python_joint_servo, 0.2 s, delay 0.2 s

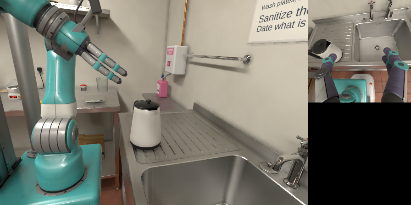R joints 96 -33 113 6 133 -41, 231 -101 394, 81 8 -58, 3 -99 -10, 95, tips 0 -56 123, 10 54 124, -10 54 124. Torso joints 565. Camera 212 -478 436, 28 91 -31, 96 -28 6
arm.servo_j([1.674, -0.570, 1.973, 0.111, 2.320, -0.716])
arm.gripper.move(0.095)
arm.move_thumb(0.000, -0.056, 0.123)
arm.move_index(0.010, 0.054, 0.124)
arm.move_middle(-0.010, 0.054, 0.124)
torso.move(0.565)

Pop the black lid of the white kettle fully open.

arm.servo_j([1.048, -0.519, 2.067, 0.182, 1.792, -0.266])
arm.gripper.move(0.067)
arm.move_thumb(0.000, -0.044, 0.122)
arm.move_index(0.010, 0.036, 0.123)
arm.move_middle(-0.010, 0.036, 0.123)
